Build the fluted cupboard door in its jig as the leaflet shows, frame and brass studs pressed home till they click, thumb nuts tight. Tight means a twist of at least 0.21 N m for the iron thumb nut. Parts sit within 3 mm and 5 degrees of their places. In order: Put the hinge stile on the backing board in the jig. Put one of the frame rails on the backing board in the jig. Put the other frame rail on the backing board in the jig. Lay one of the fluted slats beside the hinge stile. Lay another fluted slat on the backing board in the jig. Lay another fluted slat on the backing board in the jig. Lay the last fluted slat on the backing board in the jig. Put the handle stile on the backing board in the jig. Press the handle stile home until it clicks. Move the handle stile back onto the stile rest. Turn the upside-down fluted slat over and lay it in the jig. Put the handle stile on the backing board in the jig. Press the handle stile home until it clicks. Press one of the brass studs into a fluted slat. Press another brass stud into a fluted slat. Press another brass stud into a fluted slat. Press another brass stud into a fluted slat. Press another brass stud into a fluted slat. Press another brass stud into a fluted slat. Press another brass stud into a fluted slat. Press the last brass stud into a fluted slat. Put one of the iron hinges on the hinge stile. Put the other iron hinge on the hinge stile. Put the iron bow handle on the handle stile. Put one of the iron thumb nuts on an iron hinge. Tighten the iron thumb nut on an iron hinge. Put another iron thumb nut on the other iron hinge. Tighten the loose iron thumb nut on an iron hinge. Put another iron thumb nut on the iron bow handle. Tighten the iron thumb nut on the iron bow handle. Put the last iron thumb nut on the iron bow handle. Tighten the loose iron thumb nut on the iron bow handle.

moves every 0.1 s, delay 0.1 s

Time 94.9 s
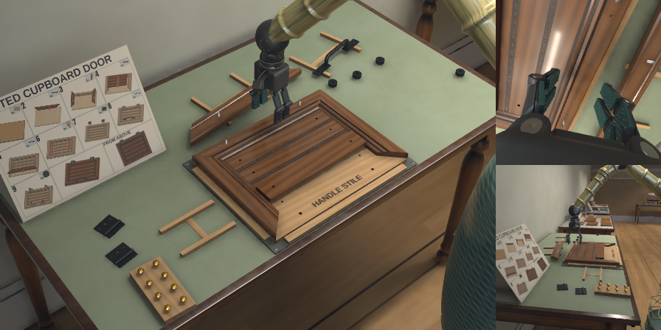C545 R514820633500600499430501572072e590682591

R470500539501498501500
R472500536501498501500e490533514
R476501533e491532513
R483503524501499500500
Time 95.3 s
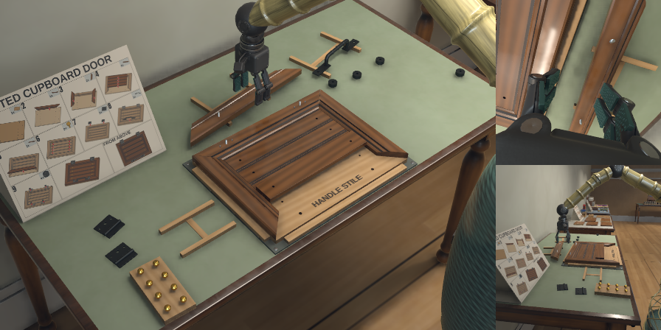C545 R501819650500600499428500570072e586697597

R489504514
R494505505
R498506501
R500506499
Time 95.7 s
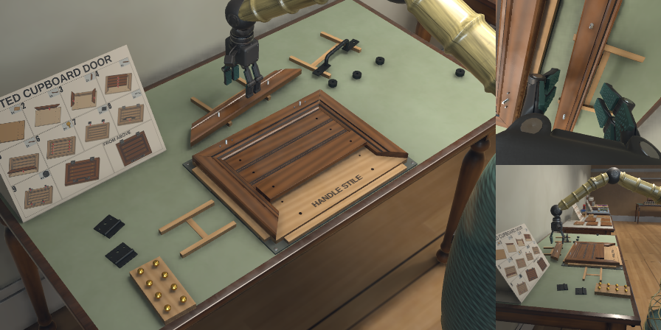C545 R497821656500600500428500569072e583703598

R500504499
hold
hold
hold
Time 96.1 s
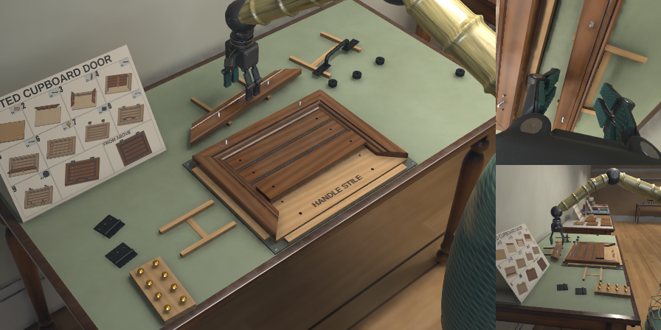C545 R498823655500600500428500569072e583703598

hold
R500508500
R500515499
R500520499
R500518500500500501500
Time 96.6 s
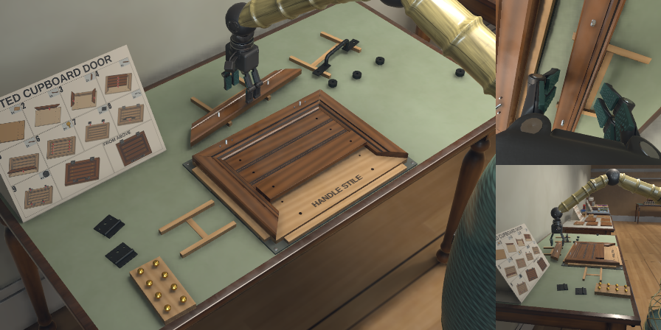C545 R497827655500600500428500569072e582707598

R501514499
R500508500
hold
R500501499
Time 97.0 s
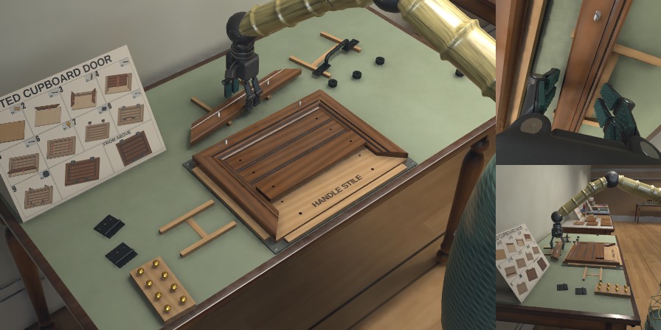C545 R497833655499600500428500569072e581709599

R500500499500500500473
hold
R500499500
hold
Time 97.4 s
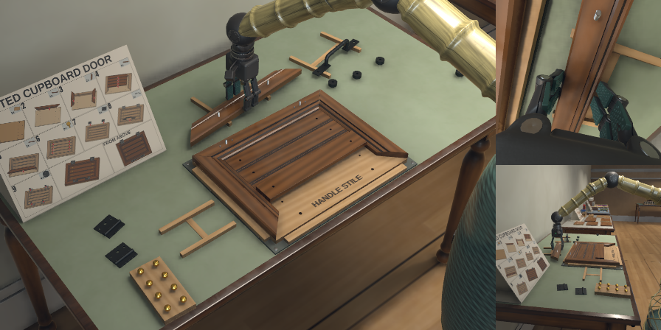C545 R497833655499600500428499569058e581709599

R500497500
R500487500
R501474498
R505462492e512470496
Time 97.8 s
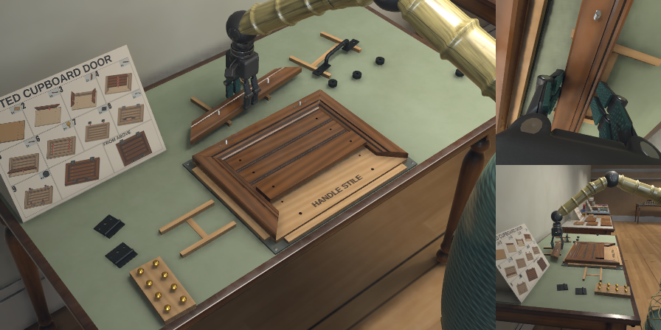C545 R498828655499600500428500569058e582705598

R512456484
R520464473500501500500
R526476463500502499500
R529487458500502499500
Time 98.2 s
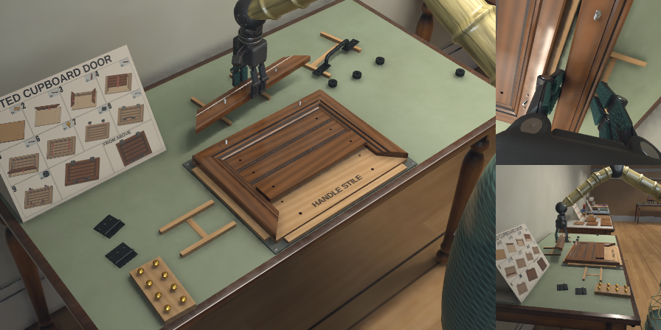C545 R506814644499600501429499570058e589686593

R530493457e515465485
R531498458499502499500
R532499457
R531498456499502499500
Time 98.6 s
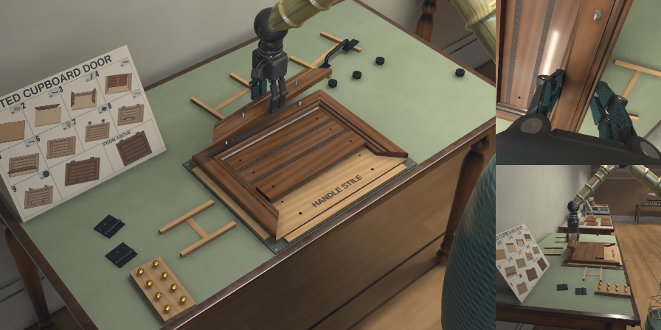C545 R519813626499600500431499572058e595671585

R531498456e510474480
R532499457500502500500e510476481
R532499458499502500500
R531499457499502499500
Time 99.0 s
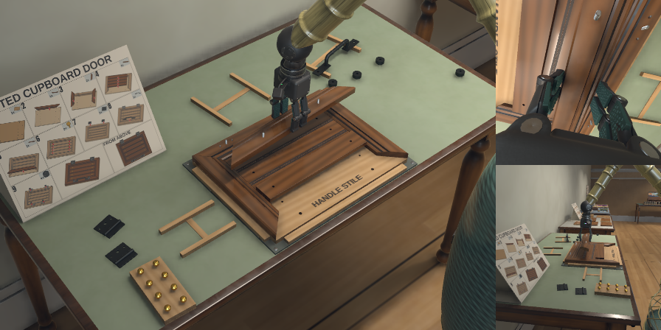C545 R532813607498600500433499574058e599660575

R530499457500502499500
R531499456500502499500e506481476
R531499457
R531501458499501500500
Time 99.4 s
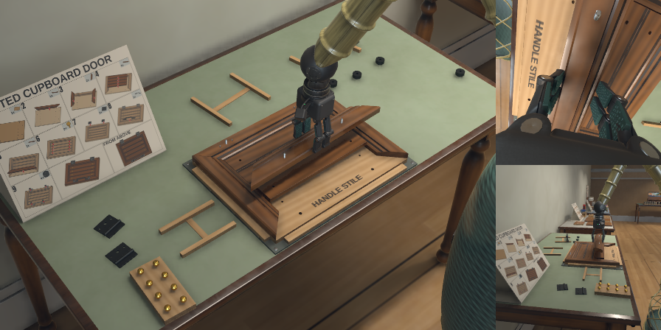C545 R546813588499600501435499576058e601651564

R530504458499502500500
R526509462
R522514469500501499500
R514517481
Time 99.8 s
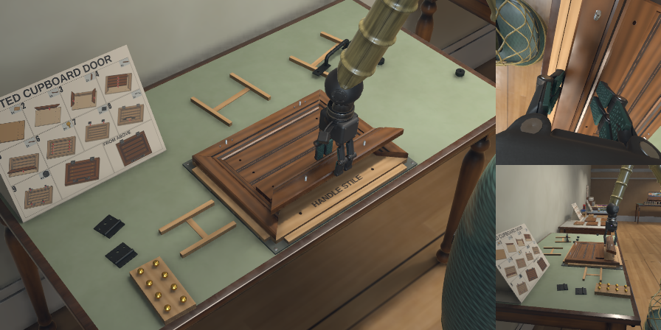C545 R557817571499600501437499578058e599648554

R507517491
R502513497
R501508499
R500504499
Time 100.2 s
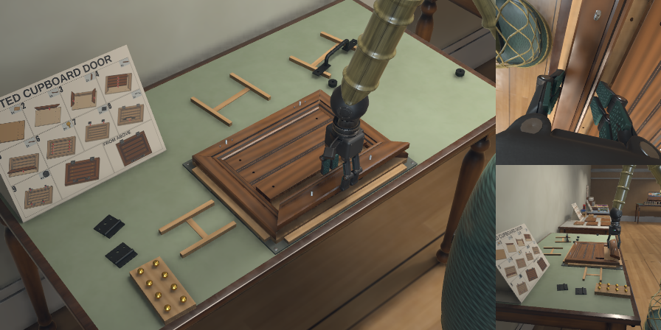C545 R559823569500600500437500578058e594651555

R500502499
hold
hold
hold
R501503500500501500500
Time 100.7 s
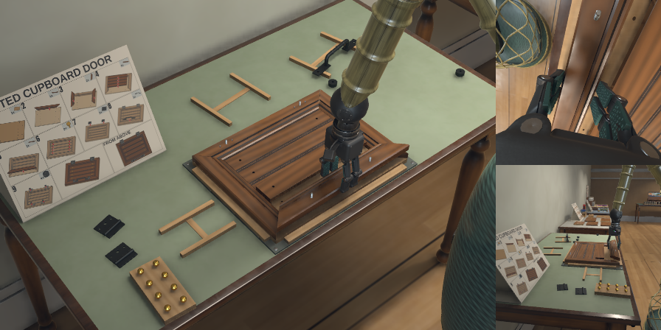C545 R559824569499600500437499578058e593652555

R502507499
R501508499
R500507500500500501500
R500505500
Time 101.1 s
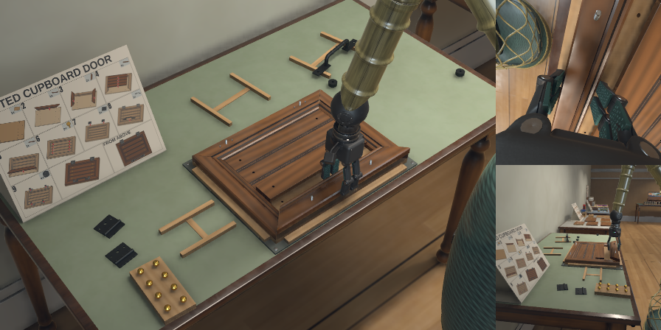C545 R559827569499600500438499578058e591655556

R500504500
hold
R500500500
R499499500
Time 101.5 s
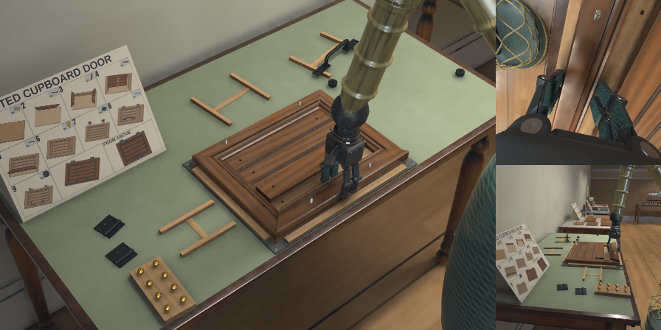C545 R559829569499600500438499578058e590656557

R499500501
hold
R500500500
R500501500
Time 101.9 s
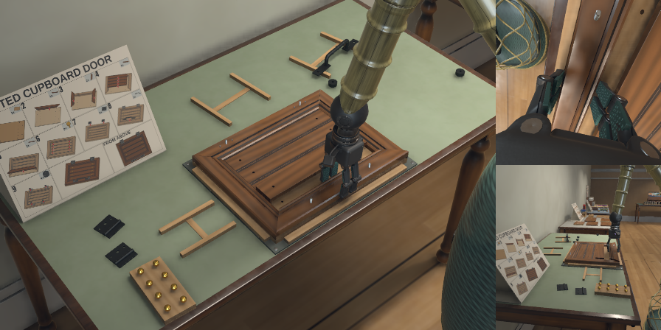C545 R559829569499600500438499578058e590656557

R500502500
R500502500
R500502500
hold
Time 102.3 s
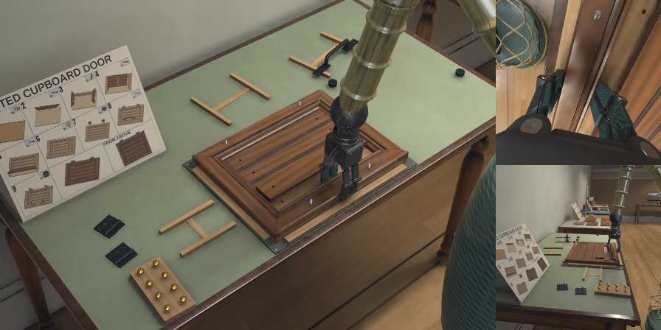C545 R559830569499600500437499578058e589656557

hold
R500499500500500500500
hold
hold
hold
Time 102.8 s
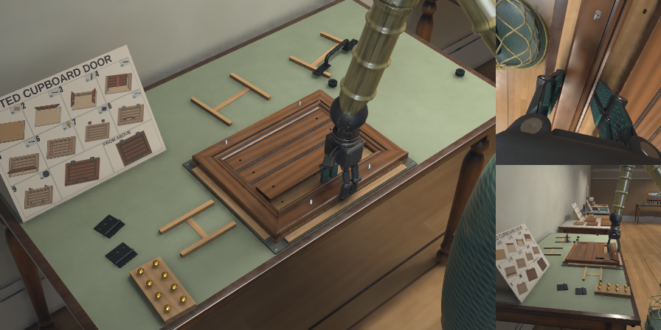C545 R559830569499600500437499578058e589656557

hold
hold
R500500500500500500510
R500500500500500500507
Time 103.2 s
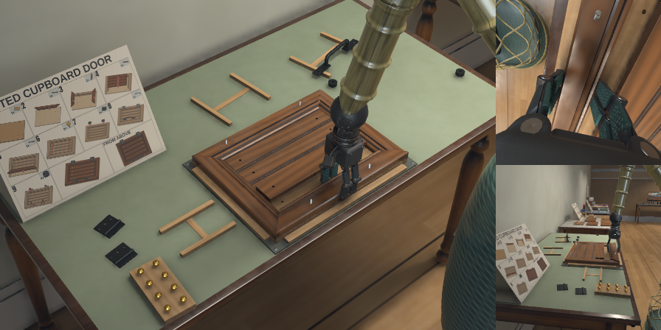C545 R559830569499600500437499578059e589657557

hold
hold
R500499500
R500497500
R500496500
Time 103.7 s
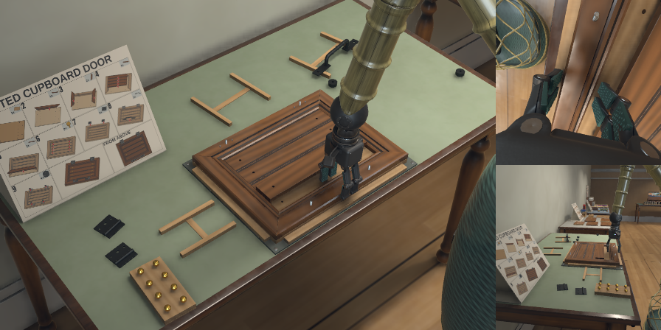C545 R559830569499600500438499578065e590656557

R500496500
R500495500
R500495499
R500495499500500500460
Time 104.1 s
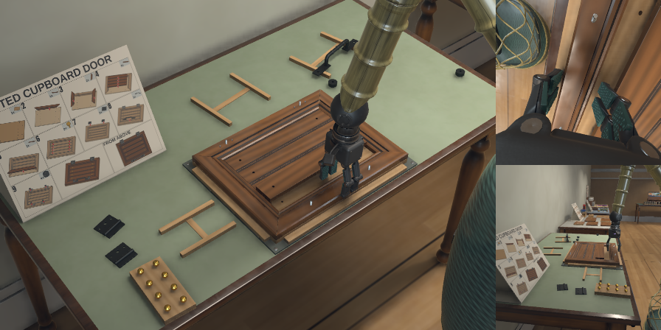C545 R559828569499600500438499578065e591654556

R500496500500500500460
R500497499500500500460
R502499497500500500460
R503500496500500499475
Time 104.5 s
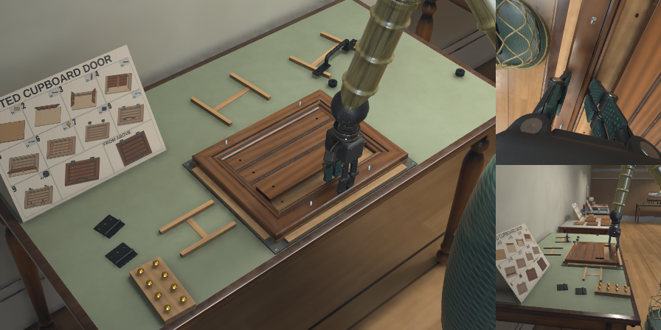C545 R559826569499600500438499578018e592654556

R502501497
R501503499
R500505500
R500505500
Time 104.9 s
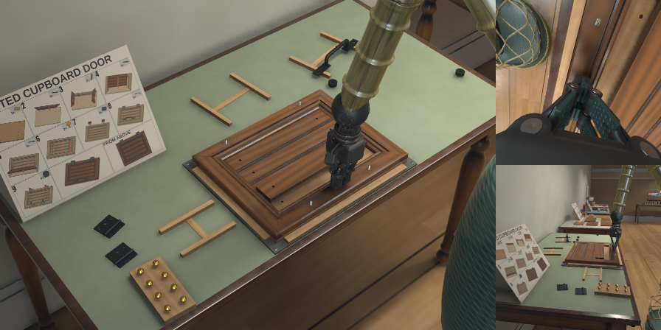C545 R560827568500600500438500578000e591654555

R500504499
R500504499
R500504500
R500506500
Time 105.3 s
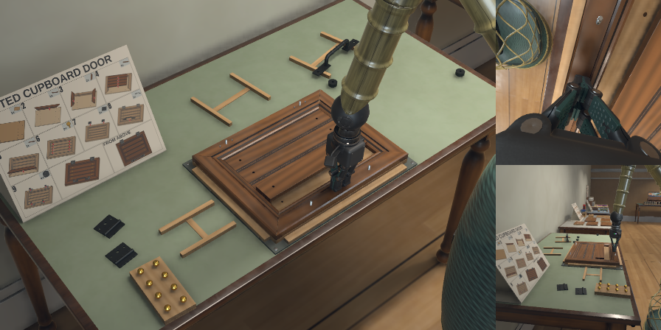C545 R560829568500600500438500578000e590655555

R500508500
R500510500
R500511500
R500500500
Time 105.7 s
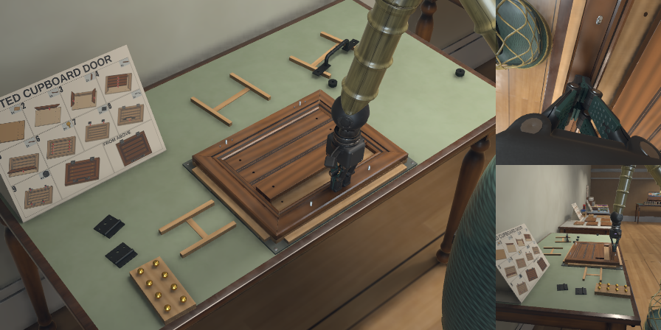C545 R560829568500600500438500578000e589656556

hold
R500500500
hold
hold
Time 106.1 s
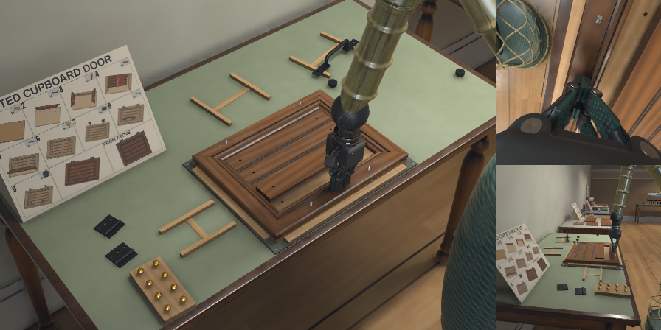C545 R560829568500600500438500578000e590655555

hold
R498495502
R497492503500500500540
R498494502500500500540
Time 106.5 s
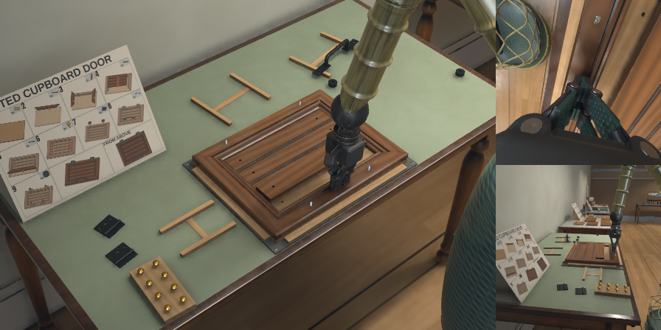C545 R559827569500600500438500578000e591654555

R499498501500500500540
R499499501500500500540
R500499500500500500535
hold
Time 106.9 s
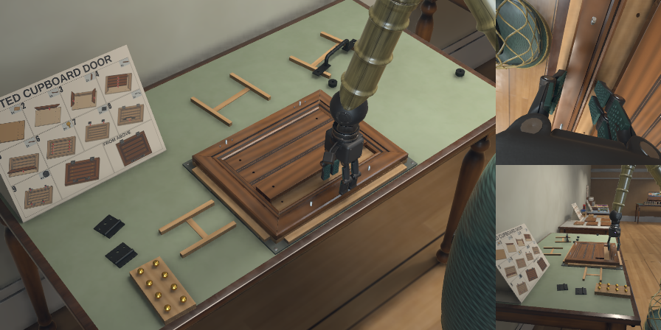C545 R559826569500600500438500578064e591654555

hold
hold
R499502500
R500509500
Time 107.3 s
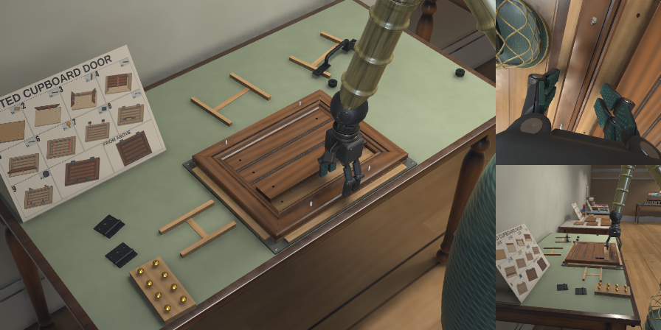C545 R559827569500600500437500578072e591654556

R500515500
R500515500
R500511500
R501505499
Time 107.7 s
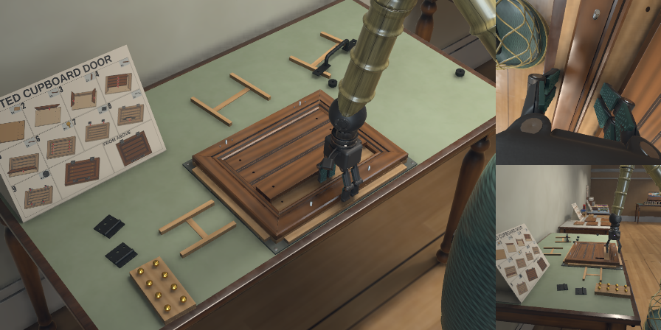C545 R559833569500600500438500578072e587659557

hold
R500500500
R500500500500500500474
hold
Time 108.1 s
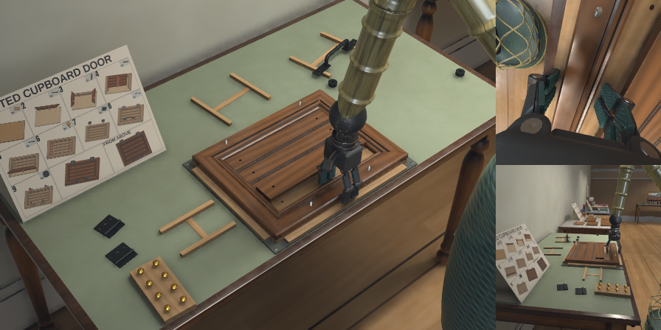C545 R559833569500600500438500578066e586659557

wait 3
R499499500
R499498500
R499497500
R499495500
R499494500
R499493500
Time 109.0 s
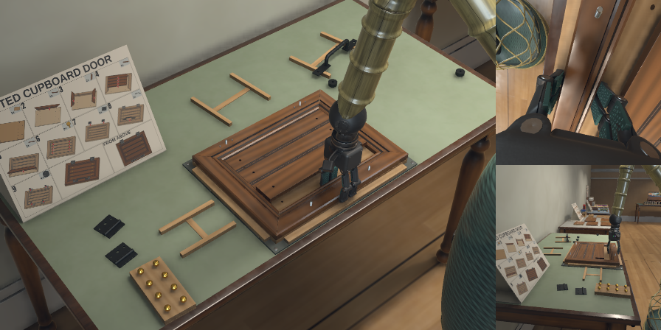C545 R559833569500600500437500578058e587659557

R499492500
R499492500
R500493500501500501500
R500493500
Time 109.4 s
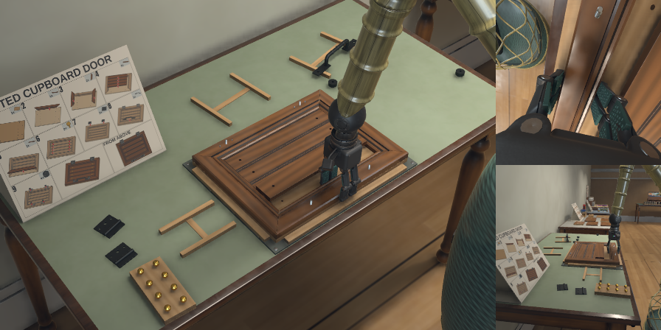C545 R559832569500600499437501578058e587658557

hold
hold
hold
R500495500502500502500
R500495500503500503500
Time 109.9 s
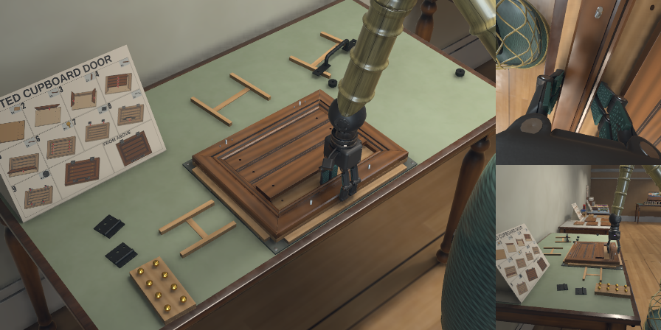C545 R559832569500600499437501578058e587658557

R500495499504500503500
R500494499504500503500
R500495499504500503500
R500494500504500503500
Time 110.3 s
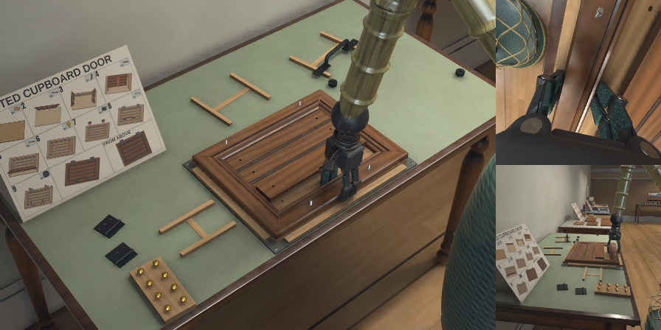C545 R559832569497600502437496578058e586658554

R500494500504500503500
R500494500504500503500
hold
hold
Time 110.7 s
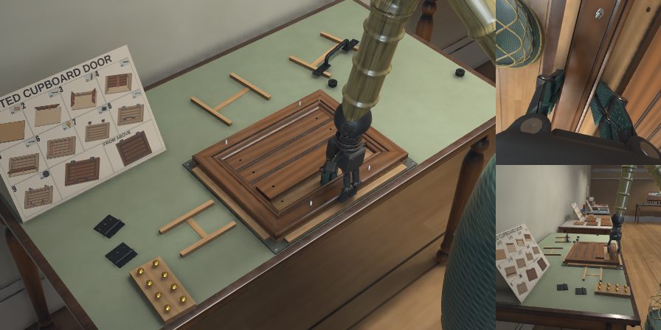C545 R559832569495600505437493578058e585658552

hold
R499496500501500501500
R499498500
R499500500500500500500
R499501500500500500510
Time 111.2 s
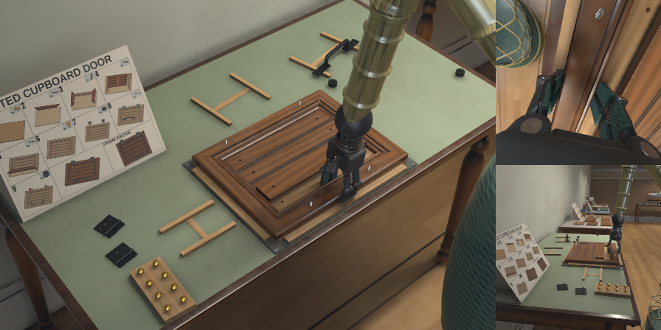C545 R559832569495600506437493578058e585658552

R499501500500500500509
hold
R501501499
R502500500
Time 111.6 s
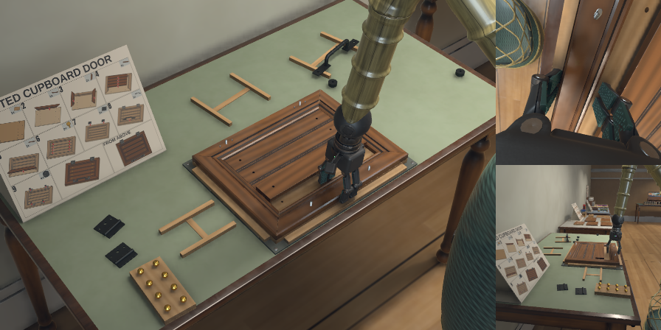C545 R559833569495600506437492578067e584658552

R505500503498500499500
R510501508496500497500
R517500514496500497500
R522499518497500497500
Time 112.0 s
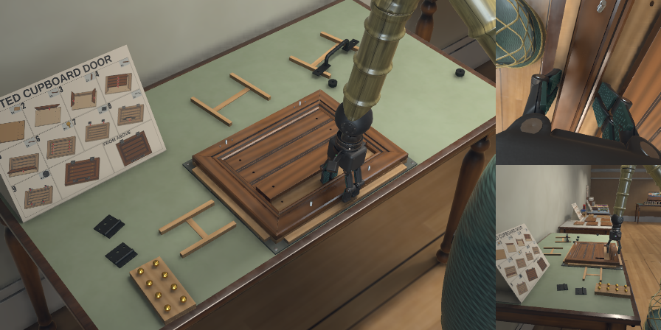C545 R562833572497600502437497578067e588658559

R523499518
R520501516
R514502512
R508502506
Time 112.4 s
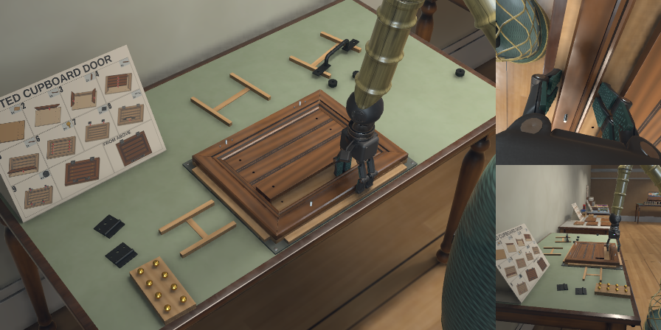C545 R571833579499600500437500578067e594658567

R503502502
hold
R500500500
R500500500500500500479
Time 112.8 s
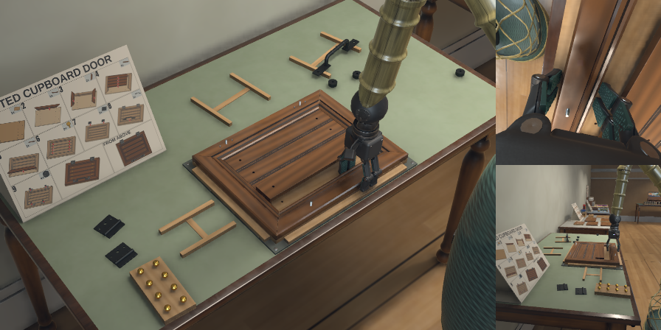C545 R573834580499600500437500578067e594659568

hold
hold
hold
hold
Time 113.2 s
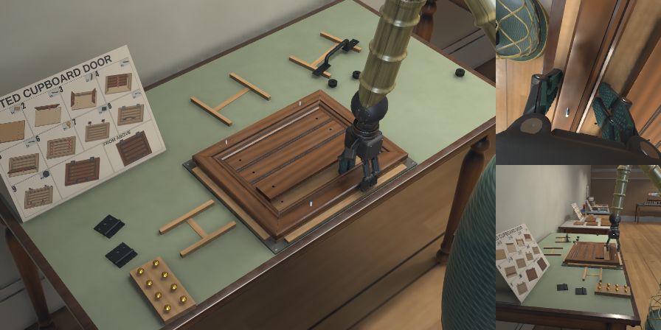C545 R573834580499600500437500578067e594659567

hold
hold
hold
hold
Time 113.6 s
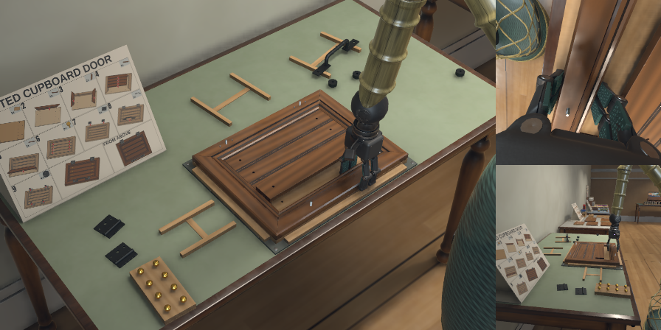C545 R573834580499600501437499578058e594658567

hold
R500500500
R500499500
R500497500
R500495500
R500495500
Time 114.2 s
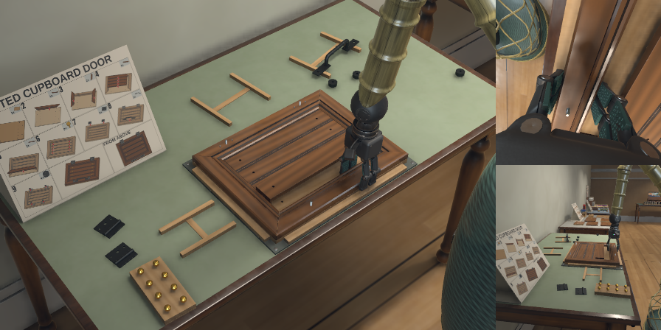C545 R573833580499600500437499578058e594658567

R500495500
R500494500
R500493500
R500494499
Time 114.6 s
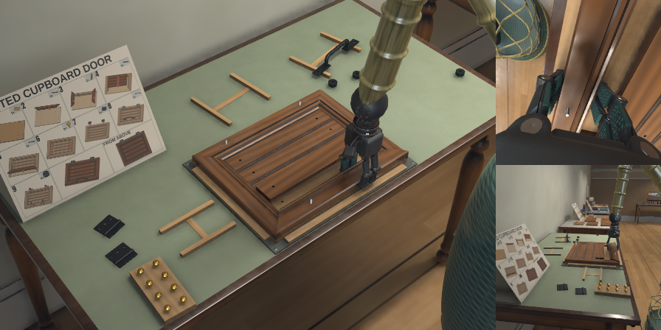C545 R573831580500600500437500578058e596656566

hold
R500498500
hold
hold
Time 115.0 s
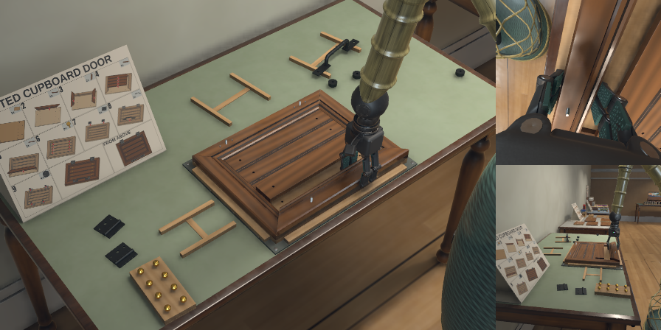C545 R573830580500600500437500578058e596656566

R500499499499500501500
R500497499
R500487500e512490499
R498475502e520482495
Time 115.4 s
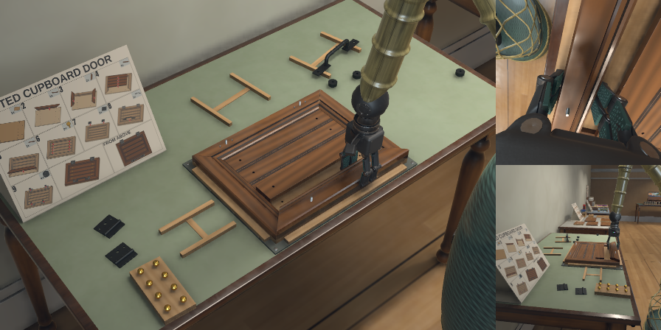C545 R573829580499600500437500578058e598654565

R489468512e526482499
R480469524500499500500e525487505
R472479535e516498513
R467489540500498501500e507508520
